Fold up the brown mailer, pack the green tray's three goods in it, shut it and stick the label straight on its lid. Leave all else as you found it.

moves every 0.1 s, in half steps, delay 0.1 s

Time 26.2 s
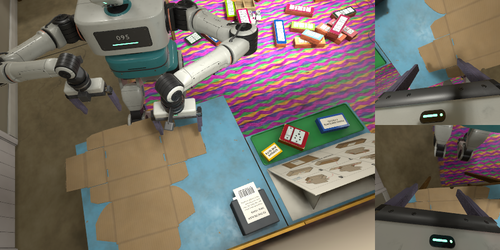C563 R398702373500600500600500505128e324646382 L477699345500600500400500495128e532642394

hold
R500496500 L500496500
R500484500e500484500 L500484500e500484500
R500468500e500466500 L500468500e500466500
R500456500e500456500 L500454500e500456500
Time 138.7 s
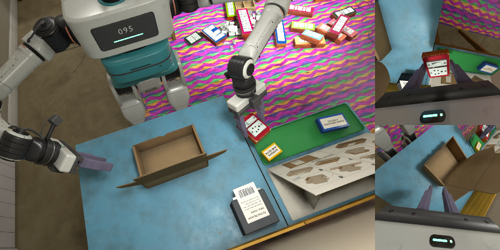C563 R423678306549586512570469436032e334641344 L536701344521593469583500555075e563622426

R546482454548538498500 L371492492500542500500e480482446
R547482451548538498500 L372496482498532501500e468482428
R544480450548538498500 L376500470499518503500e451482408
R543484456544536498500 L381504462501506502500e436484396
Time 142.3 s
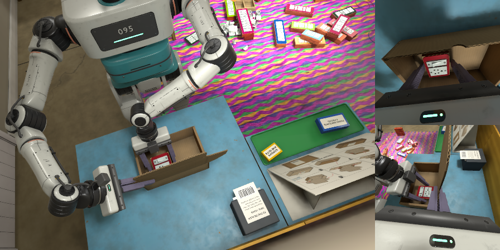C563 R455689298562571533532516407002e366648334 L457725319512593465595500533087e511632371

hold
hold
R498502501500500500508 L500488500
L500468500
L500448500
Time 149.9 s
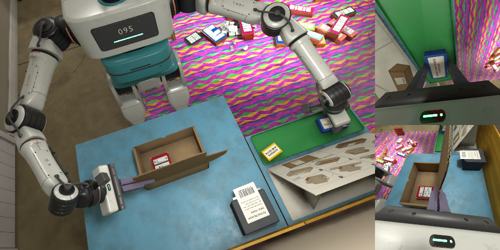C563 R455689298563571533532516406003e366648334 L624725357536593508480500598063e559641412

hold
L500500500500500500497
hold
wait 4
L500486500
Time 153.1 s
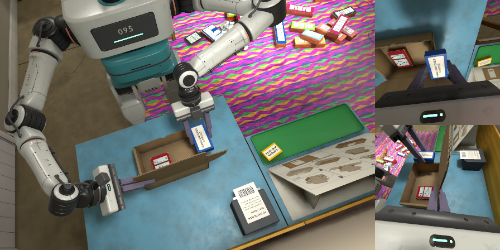C563 R455689298562571533532516406003e366648334 L489701334512593465594500533059e543617393

L427504471
L456502483
L483500492
hold
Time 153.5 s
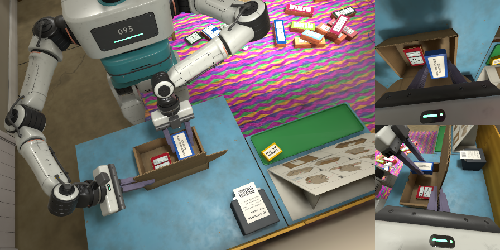C563 R455689298562571533532516406003e366648334 L478702329512593465594500533059e534617385

hold
hold
L501526497
L501554494
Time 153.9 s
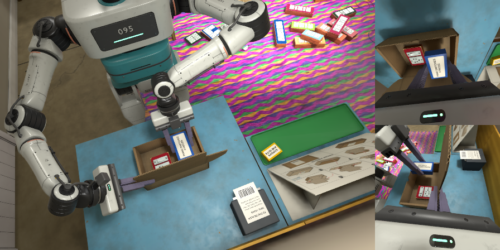C563 R455689298563571533532516406003e366648334 L478704329511593465594501533059e534619385

L503572493
L502574492
L503562493
L502544496e489520490
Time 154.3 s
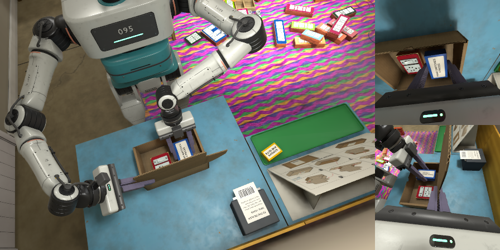C563 R455689298562571533532516407003e366648334 L479719328512593465594501533059e533628382

L502532499
L500524500
L498514501
hold
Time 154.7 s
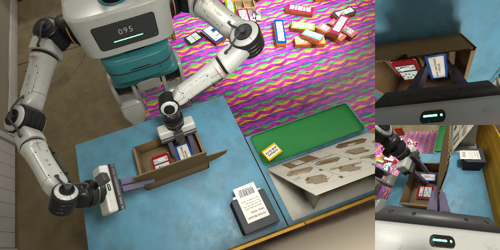C563 R455689298562571533532516406003e366648334 L479725328511593465594501533059e532630381

hold
hold
R500502500500500500504 L502500499500500500512
hold
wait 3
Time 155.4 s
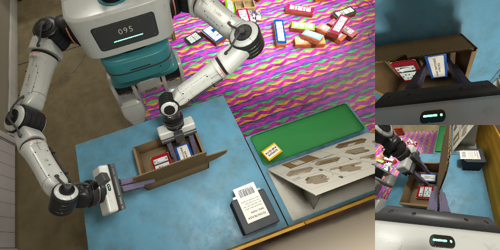C563 R455689298562571533532516406002e366648334 L479725327511593465594501533071e532630381

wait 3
L500488500
L500468500
L500448500
L499436503
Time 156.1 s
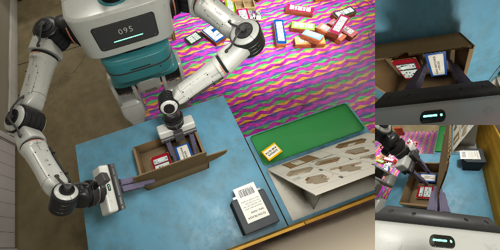C563 R455689298562571533532516407002e366648334 L479720327511593465594501533071e533627382

L498422504
L499410506e504446517
L520426513
L561464525
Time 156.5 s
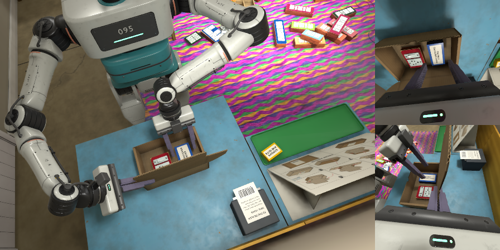C563 R455689298562571533532516406002e366648334 L479702328511593464595501533071e536617387

R501502494 L596492536
R505502485494500499500 L617498542
R508502476488500496500 L620498542502498499500e578506600
R509502473485500495500 L615500538502494499500e561504596
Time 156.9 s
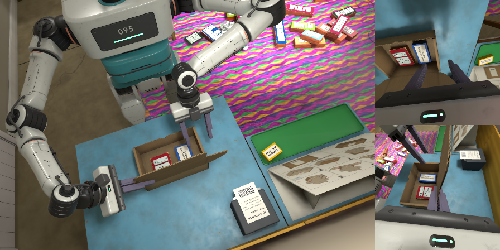C563 R456689296563571532532513406002e367648333 L501699337511593465594501533071e554618406

R508502471485500495500 L600500526502484499500
R508502471488502496500 L577502510499472498500
R507502477491502496500 L557504492501458497500
L542504480502448499500
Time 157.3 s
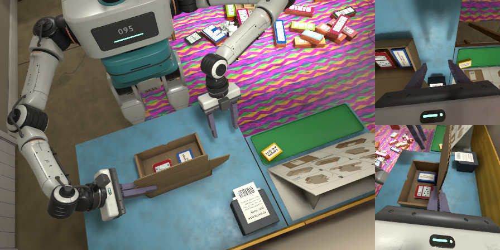C563 R457689291565572525532504405002e368648333 L522699341518593468586501551071e559620416

L536504475502442499500
R501502497497500499500 L536506475502438499500
L533506474500438500500e473496453
L533504474500438500500e472496456
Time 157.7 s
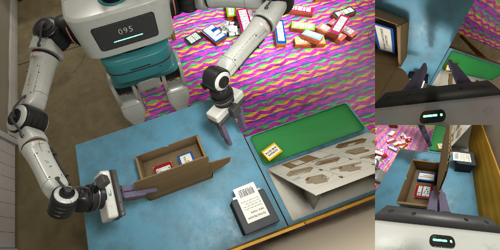C563 R457689290565572525532503405002e368648333 L529700336529593479559500581071e554619406

L534504476499438498500e469500456
L533506477499440498500
L530506476500440500500
L530504476500438500500
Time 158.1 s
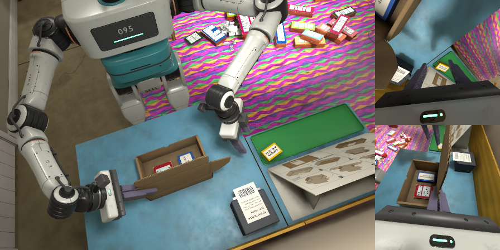C563 R457689290565572525533503405002e368648333 L536701331536593494515500599071e547620397

L530504476502438499500
L529504474500440500500
L528506477499444498500
L528506480499450498500
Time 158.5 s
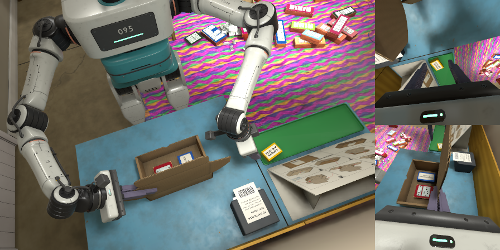C563 R457689290565572525533503405002e368648333 L542702326535593512469499595071e539625387

L535512487499462498500
L548524500500474500500
L557534511500486500500
L556534514
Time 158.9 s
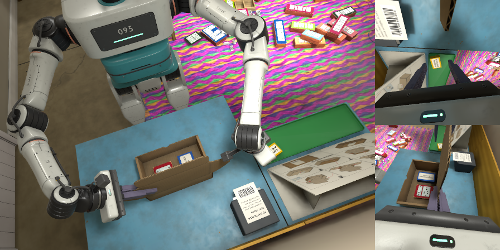C563 R457689290565572525533503405002e368648333 L551706325530593521445499583071e537630384

L541524512
L518510505
hold
hold
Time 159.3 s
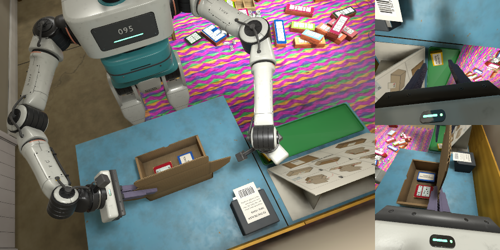C563 R457689290565572525533503405002e368648333 L558710327530593521444499583071e539632386

hold
hold
L499502498
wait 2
L501500497
hold
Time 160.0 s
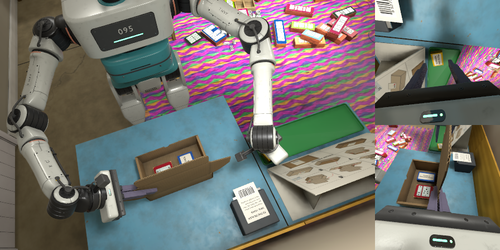C563 R457689290565572525533503405002e368648333 L558710327530593521444499583071e539632386

L500504500500500500495
L506520506
L515536512
L516542511
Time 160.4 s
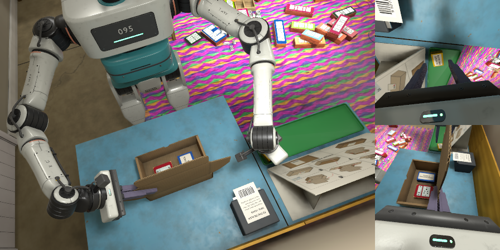C563 R457689290565572525533503405002e368648333 L559713327530593521445499583071e540634386

L513540506
L510538505
L508532505
L505520504
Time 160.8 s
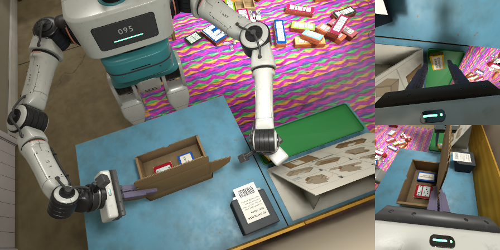C563 R457689290565572525533503405002e368648333 L561722329530593521444499583066e540638387

hold
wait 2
L499500498500500500497
hold
hold
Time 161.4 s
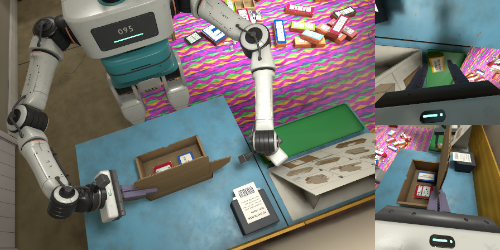C563 R457689290565572525533503405002e368648333 L561723329531593521444499583066e540638387

hold
L500500500500500500497
hold
L502500499500500500497
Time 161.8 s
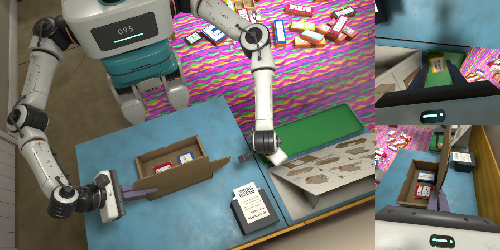C563 R457689290565572525533503406002e368648333 L561723329531593521444500583060e540638387

hold
L500502500500500500497
hold
L500500500500500500497
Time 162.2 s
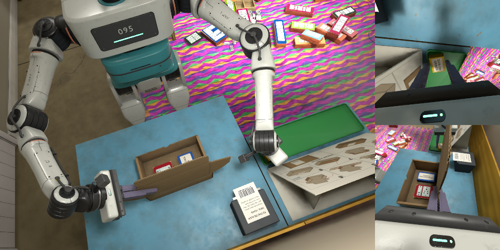C563 R457689290565572525533503406002e368648333 L562724329531593521444500583054e540638387

hold
L500500500500500500497
hold
L500500500500500500497
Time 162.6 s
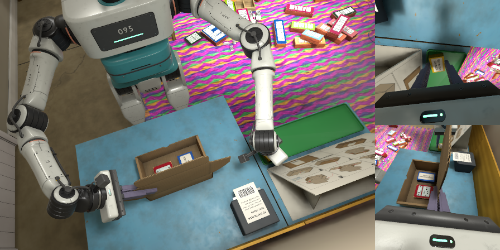C563 R457689290565572525533503406002e368648333 L562723330531593521444500583048e540638387

hold
L499500498500500500497
hold
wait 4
L500486500
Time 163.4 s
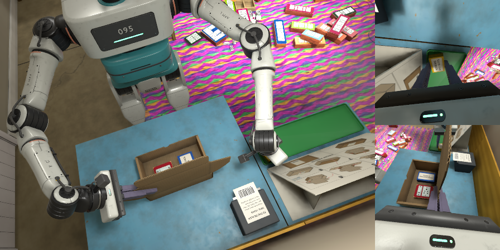C563 R457689290565572525533503406002e368648333 L561723329531593521444500583045e540638387

L500460500
L488438500
L468430502
L452434502500502500500e499452503
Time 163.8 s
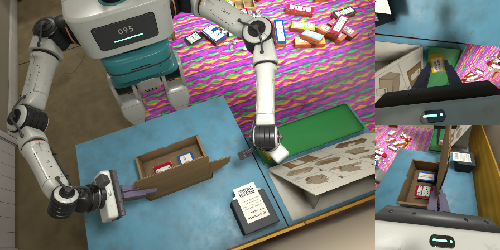C563 R457689290565572525533503406002e368648333 L558712330531593520445500583045e542632389

L440442503502508499500e495454503
L443456503502518499500e500466507
L458474505501532502500
L470488505501544502500
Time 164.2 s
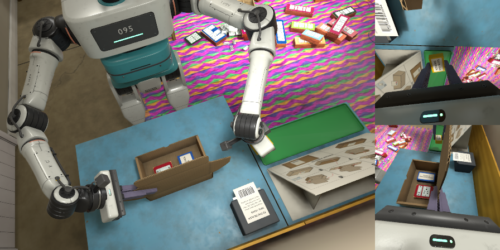C563 R457689290565572525533503406002e368648333 L547702330534593516457500590045e543624391

L472494504500552500500
L473494506500558500500
L473494506501560502500
L472496504501558502500
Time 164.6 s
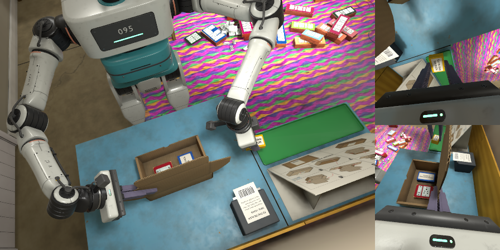C563 R457689290565572525533503405002e368648333 L541701332537593500499500600045e548621397

L470496505500558500500
L468496506500560500500
L468494506501560502500
L467494504501558502500e520494532
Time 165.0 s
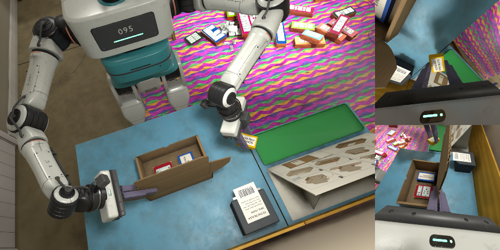C563 R458689290565572525533503405002e368648333 L534700333533593484544500590045e553620404

L467496504500558500500e518492531
L467496507500560500500
L467494507500560500500
L466496505501556502500
